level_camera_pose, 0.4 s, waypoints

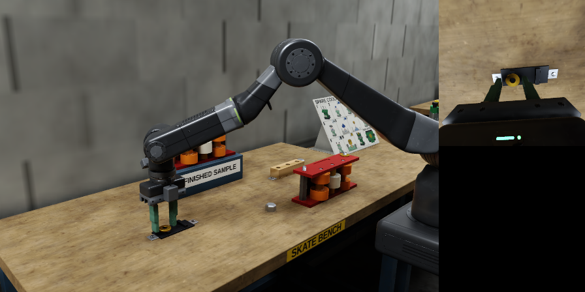R -145 475 969, -1 100 0, 74 1 68, 44. Base. Camera 504, 0 26 96, 100 1 0
R464619492499600500574501568044 B500500500

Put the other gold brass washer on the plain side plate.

R464620492500600500574500568004
